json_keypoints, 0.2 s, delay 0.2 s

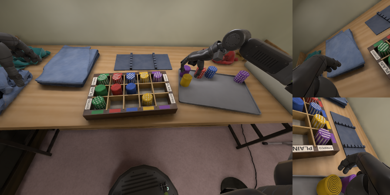R 559 -343 95, 0 -1 -100, 77 64 0, 57, tips 15 11 124, 24 83 125, 7 83 125, -10 41 66, -21 39 60. L 497 284 237, 0 0 -100, -100 0 0, 96, tips 15 12 123, 21 -106 124, 4 -106 125, -13 -107 122, -28 -104 102. Base. Head -11 43. Camera 155 -17 466, 59 -14 -79, -19 -98 3
{"right": {"points": [558.6, -342.2, 214.9, 528.9, -367.5, 95.0, 588.4, -318.1, 94.8], "thumb": [14.6, 10.6, 124.5], "index": [24.0, 83.0, 125.0], "middle": [6.8, 82.9, 125.0], "ring": [-9.7, 40.7, 65.9], "little": [-21.0, 39.0, 59.5]}, "left": {"points": [496.9, 283.9, 357.0, 438.6, 283.8, 237.1, 554.6, 283.8, 236.9], "thumb": [15.1, 12.0, 123.1], "index": [21.1, -105.7, 124.2], "middle": [4.0, -106.2, 125.3], "ring": [-12.5, -106.9, 121.5], "little": [-28.1, -104.4, 102.2]}, "base": [0.0, 0.0, 0.000], "head": [-0.197, 0.753]}

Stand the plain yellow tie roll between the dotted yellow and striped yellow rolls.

{"right": {"points": [558.7, -341.3, 201.8, 528.9, -366.7, 82.0, 588.5, -317.4, 81.7], "thumb": [14.7, 11.5, 124.5], "index": [24.0, 83.7, 125.0], "middle": [6.8, 83.0, 125.0], "ring": [-9.8, 40.7, 65.2], "little": [-20.7, 39.1, 59.6]}, "left": {"points": [496.7, 283.8, 357.1, 438.5, 283.6, 237.2, 554.5, 283.7, 237.0]}, "base": [0.1, -0.2, 0.000]}
